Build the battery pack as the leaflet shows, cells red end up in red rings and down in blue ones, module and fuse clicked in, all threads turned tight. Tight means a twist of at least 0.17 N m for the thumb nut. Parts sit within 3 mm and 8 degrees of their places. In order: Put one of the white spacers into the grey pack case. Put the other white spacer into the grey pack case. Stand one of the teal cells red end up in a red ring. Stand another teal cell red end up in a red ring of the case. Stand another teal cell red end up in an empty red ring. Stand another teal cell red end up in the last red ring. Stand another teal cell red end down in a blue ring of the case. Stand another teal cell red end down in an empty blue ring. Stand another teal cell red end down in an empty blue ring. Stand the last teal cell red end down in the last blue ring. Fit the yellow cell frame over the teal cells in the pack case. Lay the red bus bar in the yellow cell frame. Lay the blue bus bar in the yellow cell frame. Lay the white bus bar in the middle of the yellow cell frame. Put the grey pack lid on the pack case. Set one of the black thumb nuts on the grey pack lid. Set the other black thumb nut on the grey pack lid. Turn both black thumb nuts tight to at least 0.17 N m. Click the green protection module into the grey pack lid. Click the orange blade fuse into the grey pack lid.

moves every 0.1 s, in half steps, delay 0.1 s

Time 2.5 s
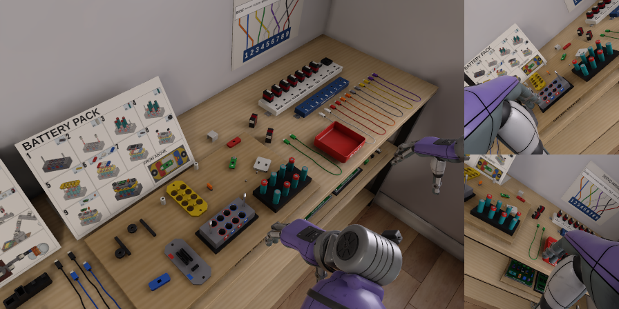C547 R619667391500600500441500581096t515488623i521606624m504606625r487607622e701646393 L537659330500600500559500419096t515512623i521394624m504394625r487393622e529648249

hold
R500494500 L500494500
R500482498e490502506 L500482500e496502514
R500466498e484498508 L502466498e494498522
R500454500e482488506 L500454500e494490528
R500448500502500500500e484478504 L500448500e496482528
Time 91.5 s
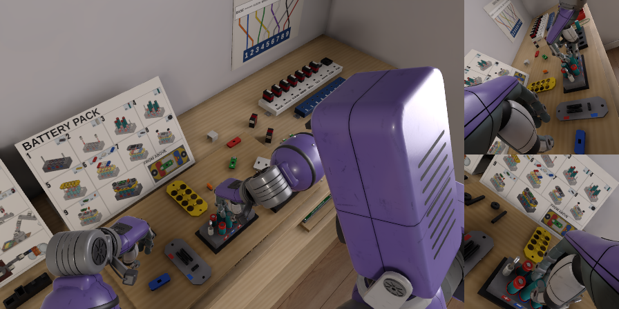C547 R503691376501600499429501571010t515533625i524556626m506559625r490543556e577649408 L456673337500600500470500405019t515470624i524437625m506436625r490460566e459664254

R500512500
R500510500
R500512500
R500512500
R500512500
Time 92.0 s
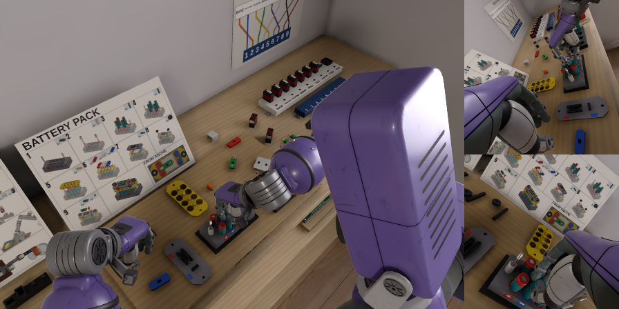C547 R503694376501600499429501571010t515533625i524556626m506559625r490543556e577650408 L456673337500600500470500405019t515470624i524437625m506436625r490460566e459664254

R500510500
R500508500t500507498i499496499m500497499
Rt500499500i500499500m500499500
R500504500i500501500m500501500
R500500500t500499500i500502500m500502500
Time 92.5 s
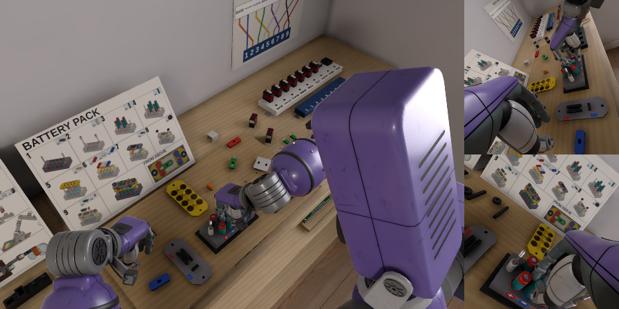C547 R503696376501600499430501571012t514531625i524557626m506559625r490543556e578651408 L456673337500600500470500405019t515470624i524437625m506436625r490460566e459664254

Rt500499500i500503500m500503500
Rt500498500i500503500m500504500
Rt500497500i500504500m500505500
Rt500498500m500506501
Rm500505501
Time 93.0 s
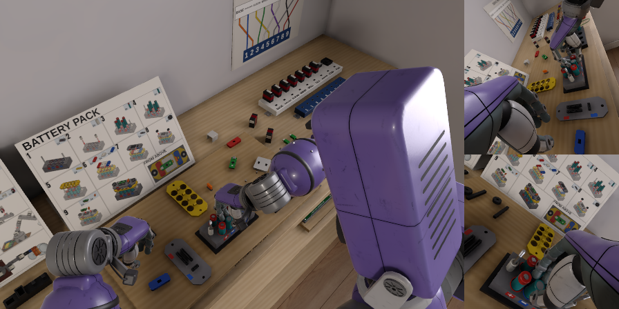C547 R503696376501600499430501571019t514528625i524561626m506563624r490543556e578651408 L456673337500600500470500405019t515470624i524437625m506436625r490460566e459664254

Rm500505501
R500496500
R500486500
R504470504t500498500i500506500m500506501r500499503
R512452514i500505499m500502500r500499505
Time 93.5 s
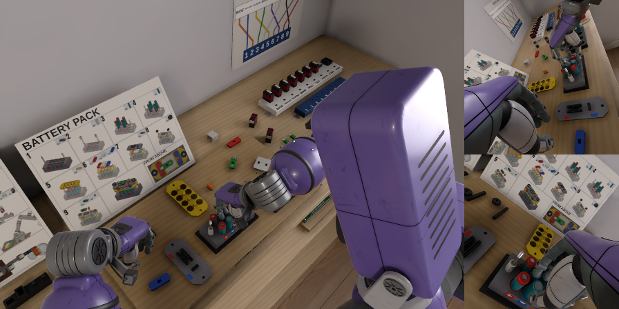C547 R503693376501600499430501571024t514527625i524564626m506569626r490543557e578650408 L456673337500600500470500405019t515470624i524437625m506436625r490460566e459664254

R526446530m501499500r500499505
R546460552r500499506
R560480570r500499505e598482518
R568496576500500500500i499500500r500499504e612488512
R570502578e612494502
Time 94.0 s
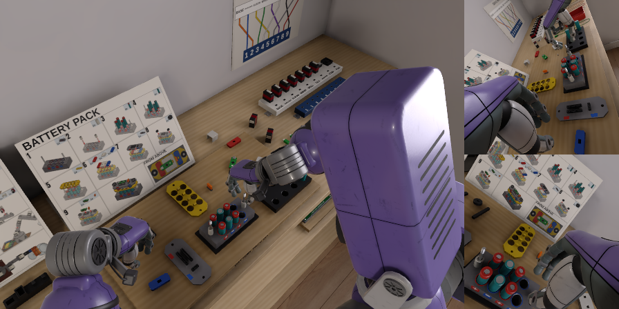C547 R513684388501600499430501571027t514526625i524567625m507568626r490541565e591645411 L456673337500600500470500405019t515470624i524437625m506436625r490460566e459664254

R568504576e610496494
R568504578e606496486
R570504580e606492480
R568506578502500500500e598490476
R564504572
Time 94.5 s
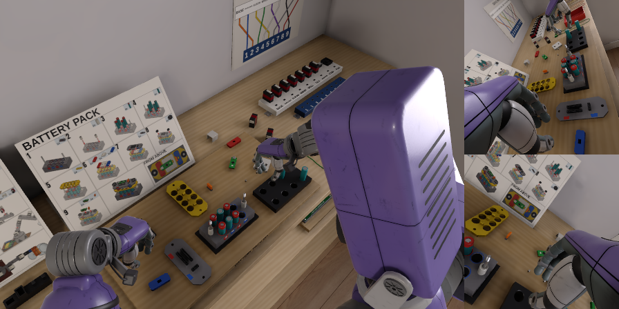C547 R533686410500600500429501571027t514526625i523567625m507568626r490540566e624643408 L456673337500600500470500405019t515470624i524437625m506436625r490460566e459665254

R556504562
R542502548
R530504536
R520502524
R512500514
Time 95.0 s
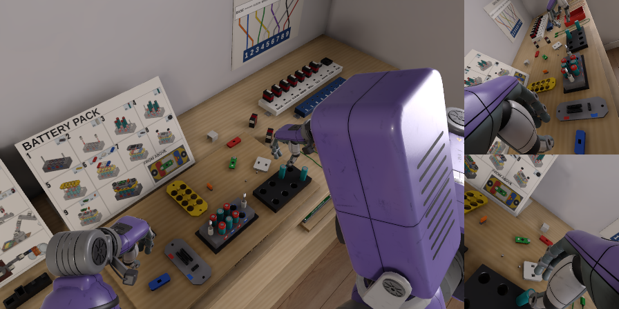C547 R542687422501600500429501571027t514526625i523567625m507568626r490540566e635642404 L456673337500600500470500405019t515470624i524437625m506436625r490460566e459665255

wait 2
R500500500
hold
R500506500
R500520500
R500534500
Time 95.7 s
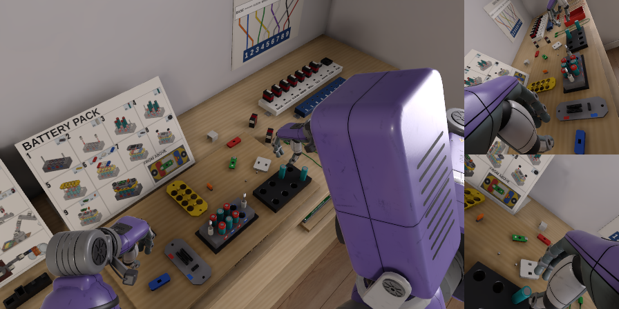C547 R543688423501600500429500571027t514526625i523567625m507568626r490540566e636642403 L456673337500600500470500405019t515470624i524437625m506436625r490460566e459665255

R500542500500500502500
R500542500t501506500i500496500m500495500
R500534500t501507500
R500522500t501507499i500495500m500494499
R500510500t500506499i500495500m500494499
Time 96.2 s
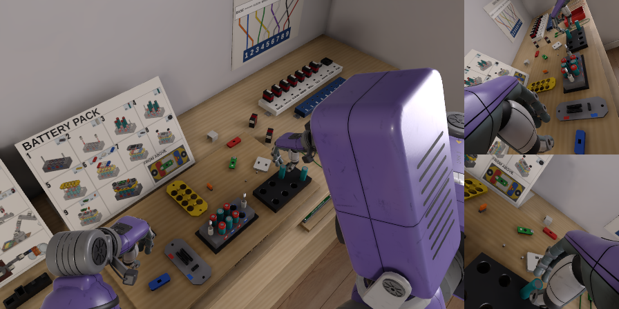C547 R543697423500600500429500571016t515532625i523563625m507563625r490540566e637645403 L456673337500600500470500405019t515470624i524437625m506436625r490460566e459665255

R500504500t500505500i500495500m500495500
Rt500500499i500499500m499500500
Rt500505498i500499499m499499499r500500499
Rt501510496i499497498m500497498r500500497
Rt501512496i499495498m500496498
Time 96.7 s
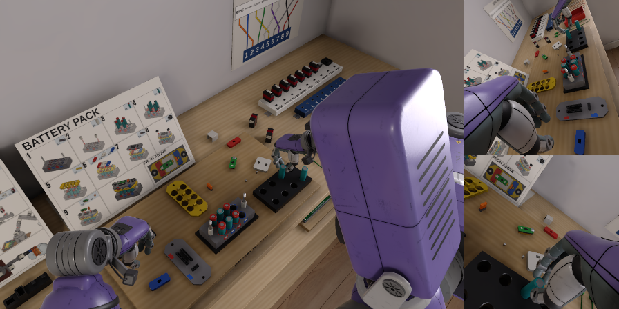C547 R543697423500600500429500571012t515534624i524561625m506560625r490540565e637645403 L456673337500600500470500405019t515470624i524437625m506436625r490460566e459665255

Rt501510497m500496498r500500497
Rr500500497
R500494500
R500482500r500500497
R498458498
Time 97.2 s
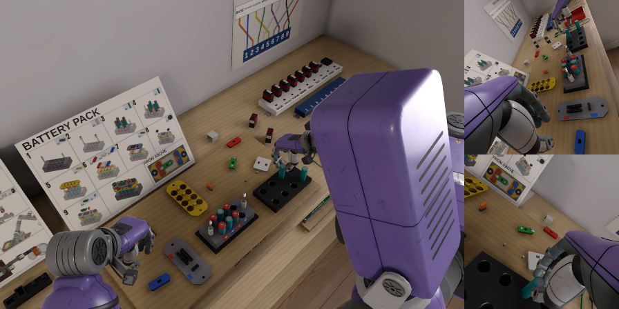C547 R543697423500600500429500571011t515535624i523561625m506560625r490540561e637645403 L456673337500600500470500405019t515470624i524437625m506436625r490460566e459665255

R492430494r500501497
R480412482e478476512
R458412464
R440428450r500501499
R424448436
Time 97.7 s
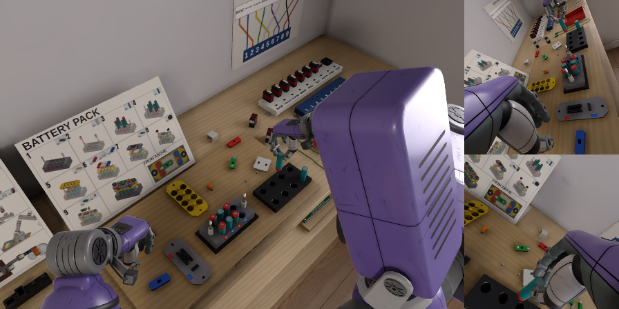C547 R536677416500600500429500571011t515535624i523561625m506560625r490542557e628640407 L456673337500600500470500405019t515470624i524437625m506436625r490460566e459664254

R416460430
R414466428r500501499
R414474428e384482516
R418486430
R428508440
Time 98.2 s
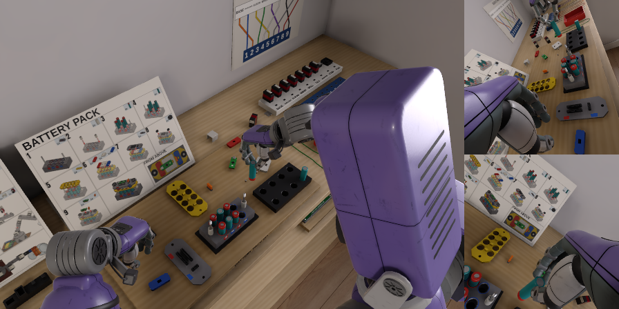C547 R515669398500600500430500571011t515535624i523561625m506560625r490543556e599637412 L456673337500600500470500405019t515470624i524437625m506436625r490460566e459664255

R446540454
R468564472
R486568486
R496560494e498526498
R500542500
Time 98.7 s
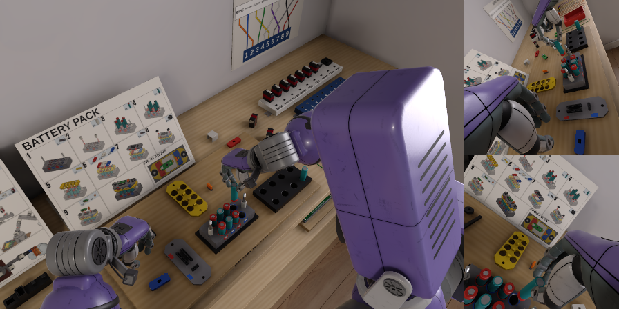C547 R506683391500600500430500571011t515535624i523561625m506560625r490543556e589644411 L456673337500600500470500405019t515470624i524437625m506436625r490460566e459664255

R500528500
R500518500
R500512500
hold
hold
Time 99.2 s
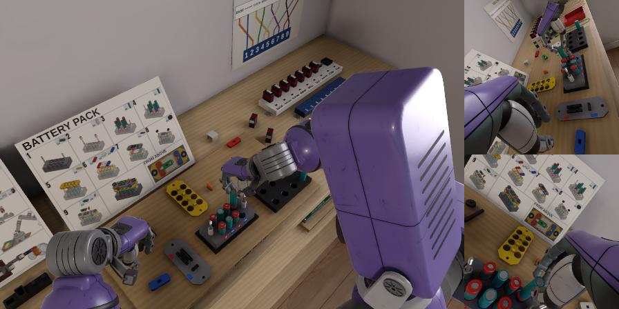C547 R506687391500600500429500571011t515535624i523561625m506560625r490543556e590646411 L456673337500600500470500405019t515470624i524437625m506436625r490460566e459664255

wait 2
R502504498502500504500
R502508498504500506500
R502512498
R500510500
R498508500
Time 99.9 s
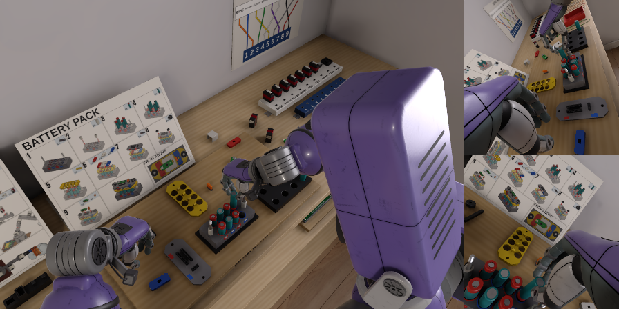C547 R507689390497600502429497571011t515535624i523561625m506560625r490543556e591647411 L456673337500600500470500405019t515470624i524437625m506436625r490460566e459664254

R498508500
R500510500
R500512500
R500512500
R500512500
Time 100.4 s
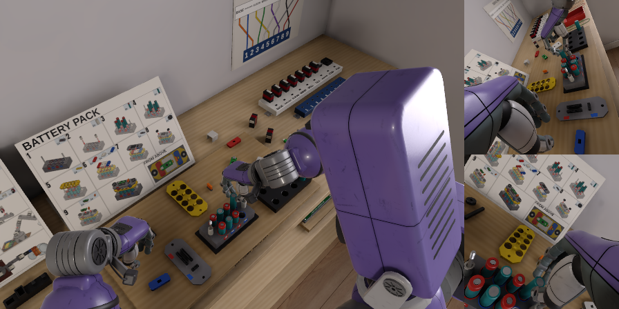C547 R506692390497600502429497571011t515535624i523561625m506560625r490543556e591649411 L456673337500600500470500405019t515470624i524437625m506436625r490460566e459664254

R500510500t500508498
R500512500
R500512500
R500512500
R500510500
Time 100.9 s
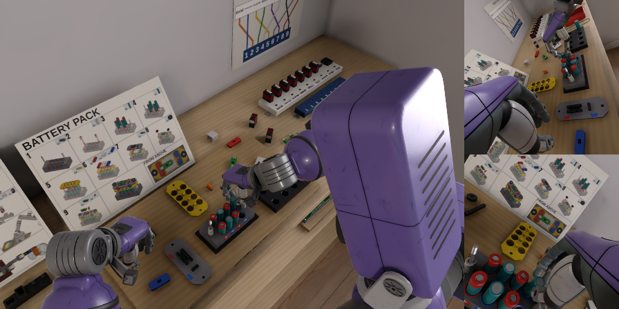C547 R506695390497600502429497571011t515534624i523561625m506560625r490543556e591650411 L456673337500600500470500405019t515470624i524437625m506436625r490460566e459664254

R500510500t500505499i499497499m500497499
R500506500t500501500i500499500m500499500
R500504500t500499500i500501500m500501500
Rt500499500i500502500m500502500
Rt500499500
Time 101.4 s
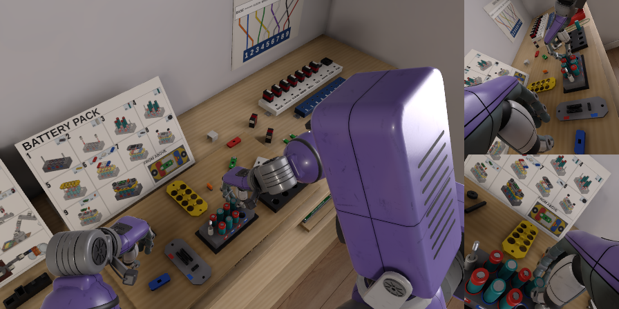C547 R506697390497600502429497571014t515533624i524562625m506561625r490543556e591652411 L456673337500600500470500405019t515470624i524437625m506436625r490460566e459664254

hold
hold
R500486500
R502468500t500498500i500502500m500502500e498478502
R506444504500498500500t500495500i500503500m500504500r500499502e508464506
R516428510500496498500t500495500m500504500r500498506
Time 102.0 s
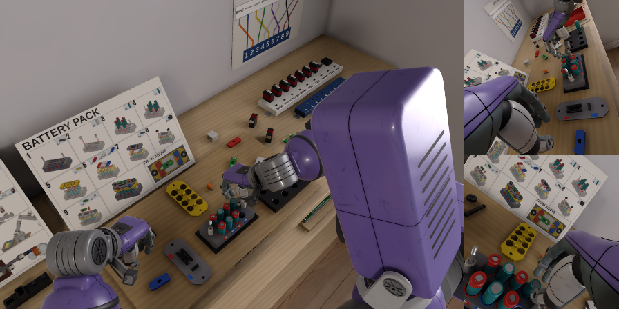C547 R507692390497600502429497571017t515531624i523564625m506563625r490543556e591650411 L456673337500600500470500405019t515470624i524437625m506436625r490460566e459664255

R538434522500492498500r500497507
R562452536498492498500t500498500i500501500r500499506
R582480546498492498500r500500504
R592500552498490498500r500500503
R596512554500490498500m500501500
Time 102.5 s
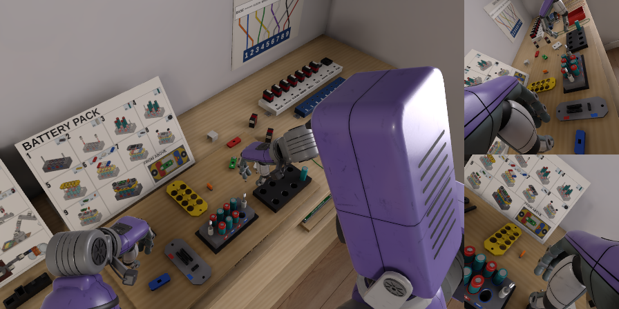C547 R521681399498600501425498566025t515527624i523567625m506567625r490540565e606643412 L456673337500600500470500405019t515470624i524437625m506436625r490460566e459664254

R594514554500490500500
R594514554498490498500
R594514554498490498500
R590512552500492498500
R584514546500492498500
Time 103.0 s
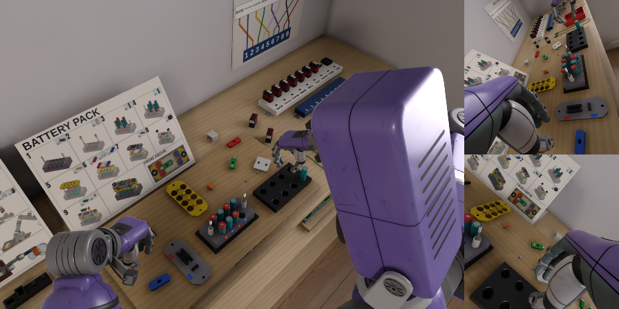C547 R547684414499600500419499558025t515527624i523567625m506568625r490540566e643640400 L456673337500600500470500405019t515470624i524437625m506436625r490460566e459664254

R568510538
R548508528500496500500
R530504518500496500500
R520504512
R510502506
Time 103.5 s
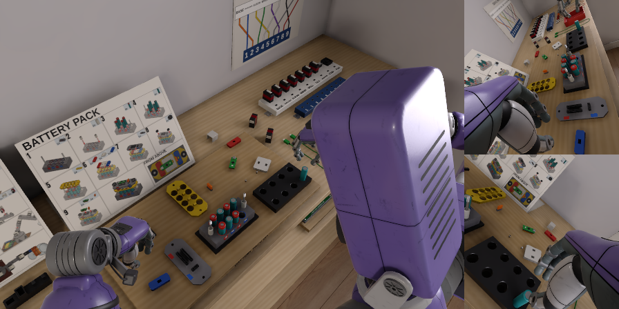C547 R559686421500600500416500555025t515527624i523567625m506568625r490540566e653638392 L456673337500600500470500405019t515470624i524437625m506436625r490460566e459664254

hold
R500500500
hold
R500502500
R500514500
R500530500
R500540500
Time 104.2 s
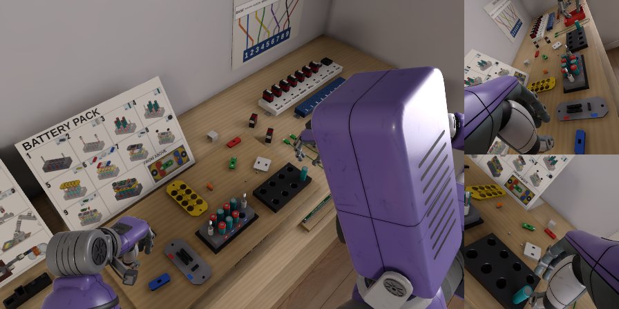C547 R560689422500600500416500555026t515527624i523567625m506568625r490540566e653638391 L456673337500600500470500405019t515470624i524437625m506436625r490460566e459664254

R500544500t500502500i500498500m500498500
R500536500t500505500i500496500m500496500
R500524500
R500514500t500504500i500496500m500496500
Rt500504500i500496500m500496500
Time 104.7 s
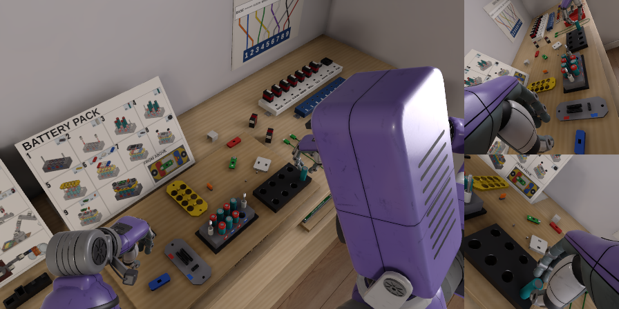C547 R560697422500600500416500555017t515531624i523563625m506564625r490540566e653638392 L456673337500600500470500405019t515470624i524437625m506436625r490460566e459664254

R500502500i500496500m500496500
Rt500499500i500501500m500496500
Ri500501500m500496500
Rt501504499i500498500m500500499
Rt501510498i500495499m500499499r500500498
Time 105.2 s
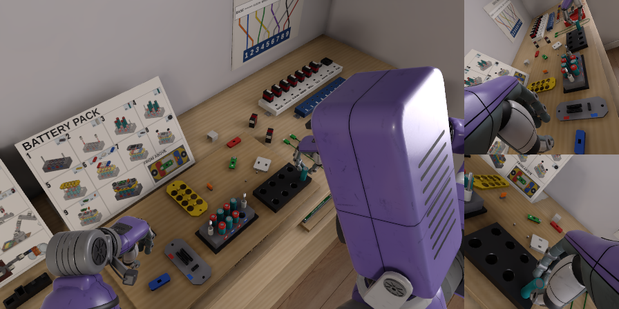C547 R560697422500600500416500555014t515531624i524562625m506559625r490540566e653638392 L456673337500600500470500405019t515470624i524437625m506436625r490460566e459664254

Rt501507498i500496499m500500499r500500497
R500496500t500507498m500498499r500500497
R500484500i499495498m500497499r500500497
R500468500t501507498r500500497
R496440496498502500500r500500497
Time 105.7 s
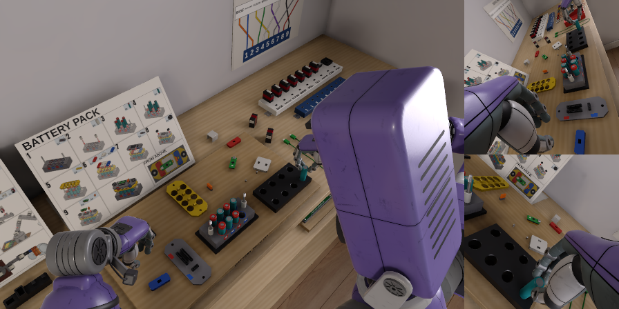C547 R560694422500600500416500555011t514534624i524561625m506560625r490540561e653638392 L456673337500600500470500405019t515470624i524437625m506436625r490460566e459664254

R488416492500504500500r500501497
R468410476500506500500t502508498r500501497
R446422460500508500500t502509498i499495499m500497499
R426444446500510498500t502510497i499494498r500501498e426504556 Le500500498
R416464438500510498500m500496498e408500562
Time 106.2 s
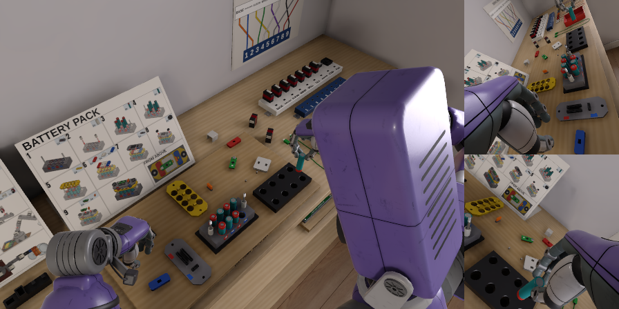C547 R552676415499600500419499559011t515534624i524561625m506560625r490541557e648638396 L456673337500600500470500405019t515470624i524437625m506436625r490460566e459664254

R410476434500508500500r500501499e394498560
R410484432500508500500r500501499e384500554
R410484432500508500500e374496546
R412482434500508500500e366490532
R414494434500508500500e368488520
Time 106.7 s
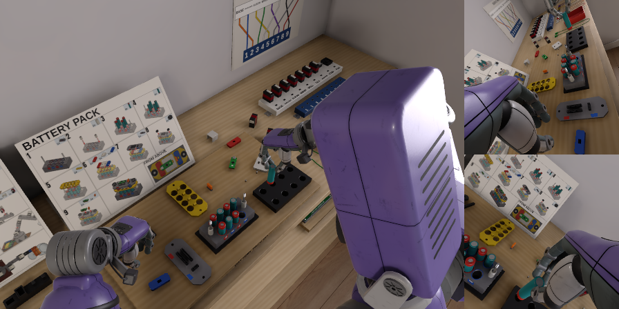C547 R527670396500600500425500566010t515534624i524561625m507559624r490543556e613637411 L456673337500600500470500405019t515470624i524437625m506436625r490460566e459664254

R416506436500508502500
R436536450500508500500
R458558468500506500500
R478568482500504500500
R492556494
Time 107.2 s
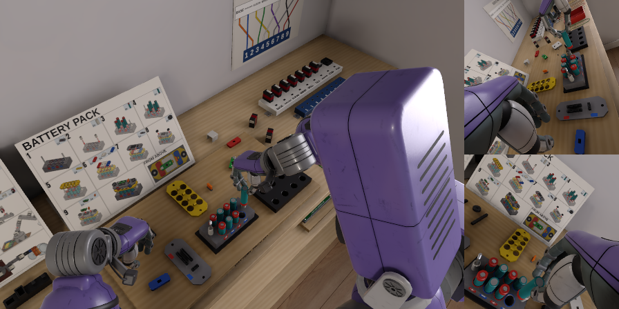C547 R512679385500600500429500570010t515534624i524561625m507559624r490543556e591641412 L456673337500600500470500405019t515470624i524437625m506436625r490460566e459664254

R500542498
R502528500
R500520500
R500514500
R500508500
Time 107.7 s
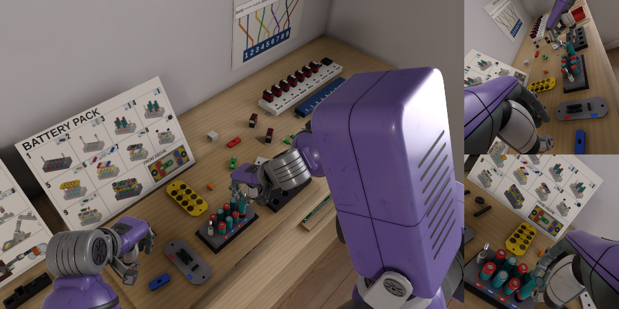C547 R512687384500600500429500570010t515534624i524561625m507559624r490543556e591645411 L456673337500600500470500405019t515470624i524437625m506436625r490460566e459664254

R500502500500502502500
hold
R500500500500500500500
hold
hold
